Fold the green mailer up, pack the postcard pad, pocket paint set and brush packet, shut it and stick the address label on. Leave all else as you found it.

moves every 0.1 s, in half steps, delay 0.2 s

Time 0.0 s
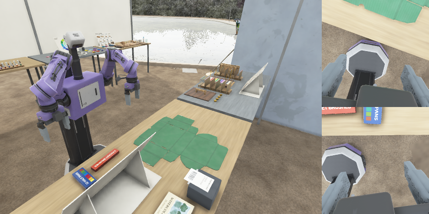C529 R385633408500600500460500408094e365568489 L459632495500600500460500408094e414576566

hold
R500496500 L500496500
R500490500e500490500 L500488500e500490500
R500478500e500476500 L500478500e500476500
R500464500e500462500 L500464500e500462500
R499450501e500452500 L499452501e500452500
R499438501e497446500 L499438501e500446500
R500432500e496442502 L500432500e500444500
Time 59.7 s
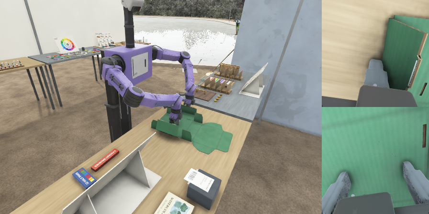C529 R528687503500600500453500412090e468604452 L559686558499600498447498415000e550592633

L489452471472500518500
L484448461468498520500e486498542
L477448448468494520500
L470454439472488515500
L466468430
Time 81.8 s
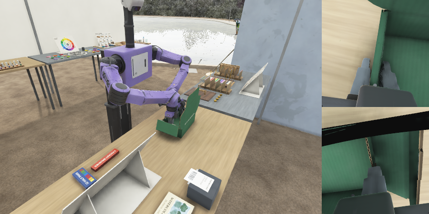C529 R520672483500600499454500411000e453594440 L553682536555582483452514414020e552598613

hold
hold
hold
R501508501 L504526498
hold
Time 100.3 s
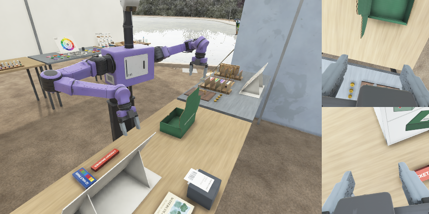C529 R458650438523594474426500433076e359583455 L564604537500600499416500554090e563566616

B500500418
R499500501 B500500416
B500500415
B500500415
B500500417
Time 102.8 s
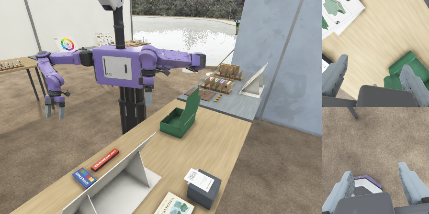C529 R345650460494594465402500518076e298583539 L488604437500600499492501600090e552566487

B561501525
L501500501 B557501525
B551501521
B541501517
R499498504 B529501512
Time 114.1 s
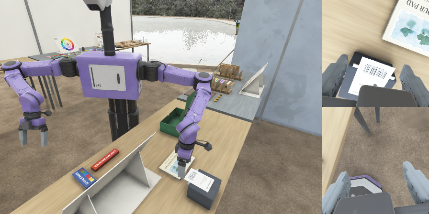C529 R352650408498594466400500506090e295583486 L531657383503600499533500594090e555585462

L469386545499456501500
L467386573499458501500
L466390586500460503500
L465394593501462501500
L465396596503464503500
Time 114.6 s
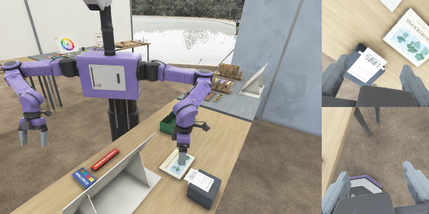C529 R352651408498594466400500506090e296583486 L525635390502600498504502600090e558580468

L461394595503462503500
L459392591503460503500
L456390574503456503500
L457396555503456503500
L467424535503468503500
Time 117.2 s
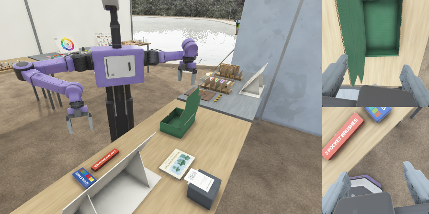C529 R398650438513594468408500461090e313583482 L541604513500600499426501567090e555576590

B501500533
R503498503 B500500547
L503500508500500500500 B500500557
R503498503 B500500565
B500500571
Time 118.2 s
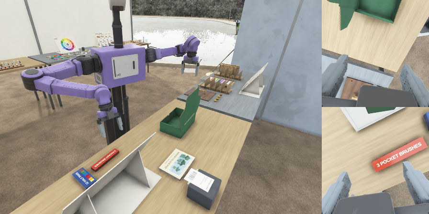C529 R447651438524594475428500430090e355583447 L553604559500600500406500535090e535576640

B500499550
B501499538
R499500499 B501499525
R499500499 L500500497 B500499511
R497500497
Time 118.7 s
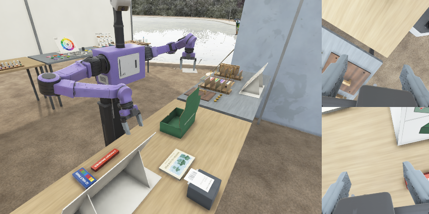C529 R471650445528594480443500418090e376583437 L552604585500600500401500517090e521576659

hold
hold
L501500499
hold
hold
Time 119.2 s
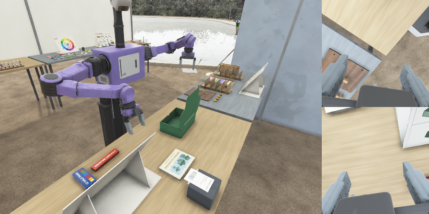C529 R472651445528594481444500417090e376583437 L552604586500600500401500516090e521576659

hold
hold
R539514482497500494500 B500500500
R578528463494500489500
R609540448490498485500
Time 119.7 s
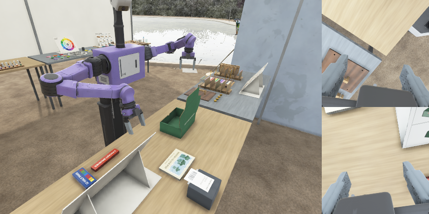C529 R472651445529594480443500418090e377584437 L552604586500600500401500516090e521576659

R621544443488498483500
R625544442487498482500e594526487
R625544442488498481500e595528492
R625542442488498481500e596534499
R625544442488498481500e596536505
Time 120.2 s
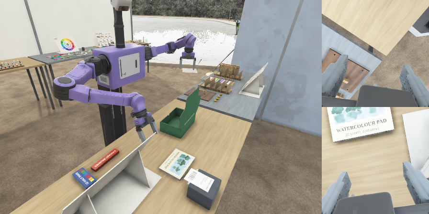C529 R495659434538589474444500417090e395587433 L552604586500600500401500516090e521576659

R627544443488498481500
R627544443487498479500
R627544443487498479500
R620540445487498482500
R586530460491498486500e570534527
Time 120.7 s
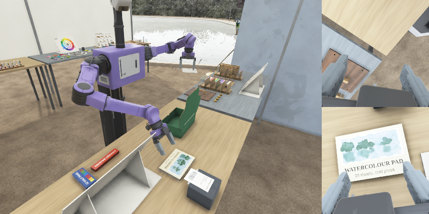C529 R520668423549581468445500417090e415594436 L552604586500600500401500516090e521576659

hold
R519506491
hold
R501500499499500499500
R500500500
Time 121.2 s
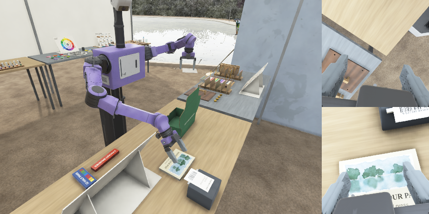C529 R531672417554577465446500416090e424598439 L552604586500600500401500516090e521576659

hold
R500502500
R494518500
R493536502
R492548503
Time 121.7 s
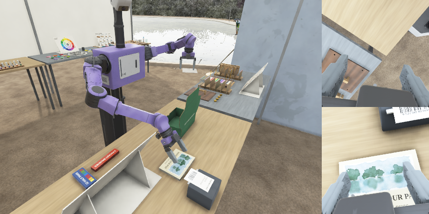C529 R531672417554577465446500416090e424598439 L552604586500600500401500516090e521576659

R494552503500502500500
R497546500
R496540504
R492526514503500503500
R484514535504500507500
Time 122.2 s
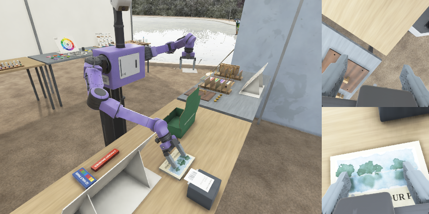C529 R530682418554577465445500417090e425602441 L552604586500600500401500516090e521576659

R471512555508500512500
R457512567510500515500e476498491
R442514569513500518500
R432514568515500519500
R423514565515500519500
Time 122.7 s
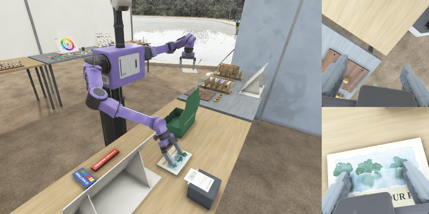C529 R525682427549581467445500417090e422601440 L552604586500600500401500516090e521576659

R419514561515500519500
R416514558513500521500e457492487
R414514557513500521500
R414514557513500521500
R414514557515500519500
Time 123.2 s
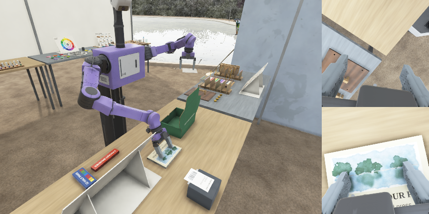C529 R510683438539588474444500417090e414599437 L552604586500600500401500516090e521576659

R413514558515500519500
R414514560513500521500
R417514562513500521500e466498496
R424514564515498519500
R434514559513498518500
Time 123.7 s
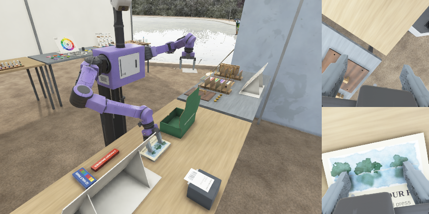C529 R494683449528594481444500417090e407596435 L552604586500600500401500516090e521576659

R447514554510496515500
R465512538
R478512523504498507500
hold
hold
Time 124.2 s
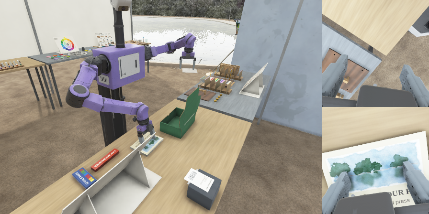C529 R485683458521597486446500416090e404596435 L552604586500600500401500516090e521576659

hold
R495512506504498504500
R492512509504498507500
R489512515506496508500
R482512522506494508500
R477512531506490508500
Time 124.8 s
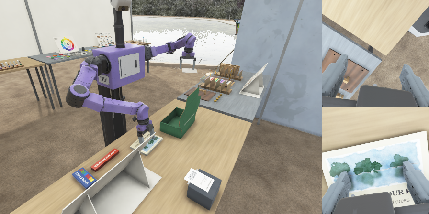C529 R485683459519597488446500416090e404596435 L552604586500600500401500516090e521576659

R470512538506488508500
R465512544506488508500
R462512549505486510500e496508502
R465512552505486510500e500512503
R469512556505484510500
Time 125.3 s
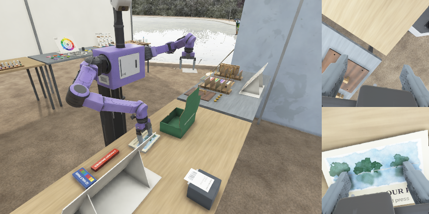C529 R480684465515599492452500412090e404595435 L552604586500600500401500516090e521576659

R479512557505484510500
R487512561505484510500
R497512562505486510500
R502512562505486510500
R505512559503486508500
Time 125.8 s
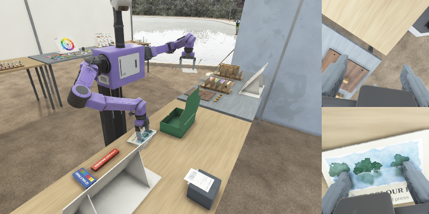C529 R477684476510599496461500408090e407597435 L552604586500600500401500516090e521576659

R505512551503488508500
R503512535
hold
hold
hold
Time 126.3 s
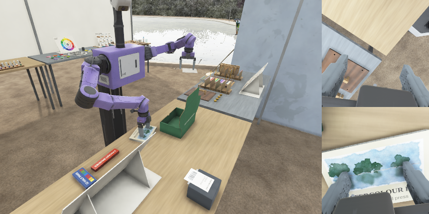C529 R478684485505600498467500405090e415598436 L552604586500600500401500516090e521576659

hold
R497500503500498500486e494506500 L490516461500486500486
R497490503 L480532421500472500500
R499480501 L469550392500460500500
R500466494500500500500 L460560384500454500500
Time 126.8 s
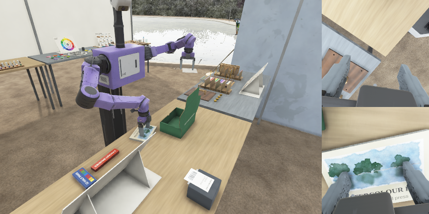C529 R477684486505600498468500405076e414598437 L551606582500600500401500510076e523575657

R494450480 L455570387500452500500
R484440461501500501500 L449576393499452499500
R472454430500498503500e432468485 L445584400497452500500e544506423
R463478402502498504500e415478489 L441588404497452500500e541512424
R455498384502498507500e406484495 L436592410497452500500e534518422
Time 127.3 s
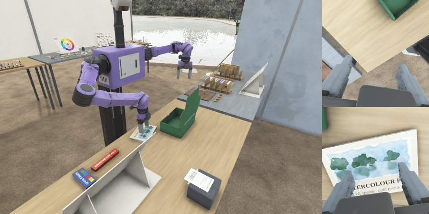C529 R476675480505600498468500405076e409593434 L543619560500600501402500479076e533573642

R450508374 L432594415497452500500e533516421
R450512372500498506500 L428596422499454499500e530520418
R452512379500498506500 L424598429497454500500e525524414
R464508412502498504500 L418598435497454500500e523530417
R478504450 L416596438497452500500e518534413
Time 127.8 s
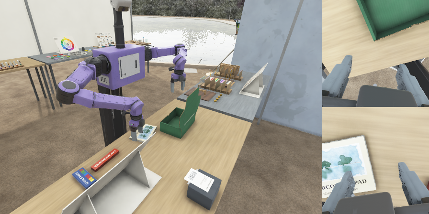C529 R467676456501600500470500405076e391591434 L530638543500600501414501449076e540576626

L412596442497452500500
L408596447499452501500
L405592450499454501500
L401590451497454500500e494544398
L396588453499452499500e488550399
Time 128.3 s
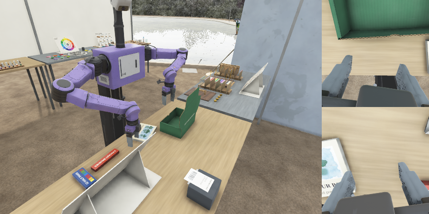C529 R464676450500600500470500405076e388589434 L513656532500600501435501424076e543582607

L391584456497452500500
L388580459497452500500
L393572463497454500500e467548404
L421552473499466501500
L453530486
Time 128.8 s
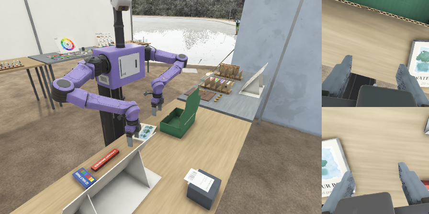C529 R464676450500600500470500405076e388589434 L492673523500600500462500407076e539591587

hold
L493504499
hold
hold
R500516500 L499516499
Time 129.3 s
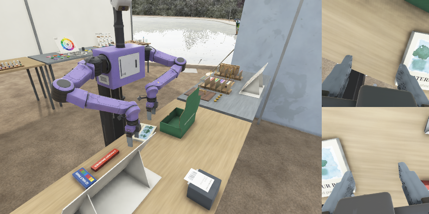C529 R464676450500600500470500405076e388589434 L486676521500600500470500405076e537594582

R500532500 L500532500
R501546501 L501546501
R500550500 L501550501e493530499
R501546501 L501546501e492532500
R500538503 L500538500
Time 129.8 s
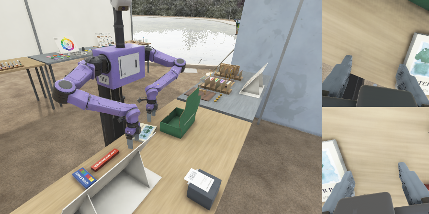C529 R464682450500600500470500405076e390591434 L486682521500600500470500405076e536597582

R503524508 L497524492
R505512515 L495512485
R505504518 L494504483
R505502515 L495502485
R503500514 L495500487
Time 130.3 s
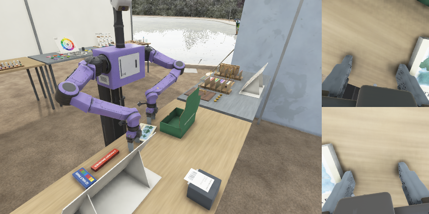C529 R465687452500600500470500405076e393593434 L486687519500600500470500405076e535601580

L497500492
L497500492
hold
hold
R503500508
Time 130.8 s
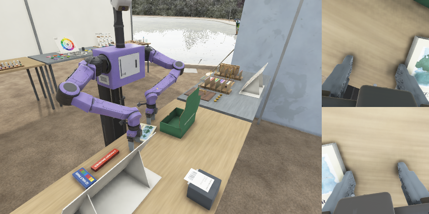C529 R465687453500600499470499405074e393593434 L485687518500600501470500405074e534601579

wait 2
R503482508 L497482494
R503464508 L497464494e506482500
R503438508 L498436493e510466501
R502420510 L501418496e513458507
R508408515501502499500 L508408500497502500500e516448512
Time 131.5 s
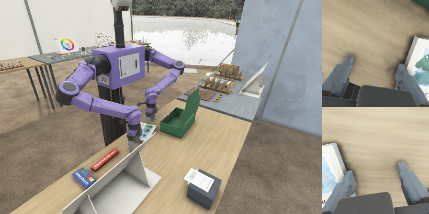C529 R465683453500600499470499405074e392591434 L485683518500600501470501405074e535598579

R513406521501504499500 L519404504497504500500e519444523
R527410530503506500500 L536408511497506500500e524444542
R538418538504508498500 L552416518499508501500e526450557
R554430548504508498500 L569430526499510501500e525458570
R564446551504510498500 L580444531499510501500e524470583
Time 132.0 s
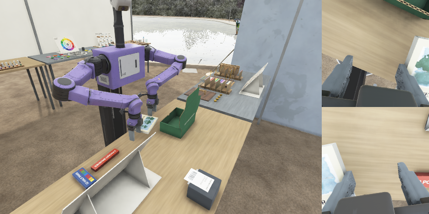C529 R468666455499600499467499406074e391586434 L490666520501600501468501405074e539588584

R574462555504510498500 L589460534499510501500e520478587
R578476557501510499500 L596474535499510501500e514490587
R583486558501508499500 L599488535499510501500e510496586
R583494558503508497500 L599496535499510501500e506502582
R586500558503508497500 L599502535499508501500e501506575
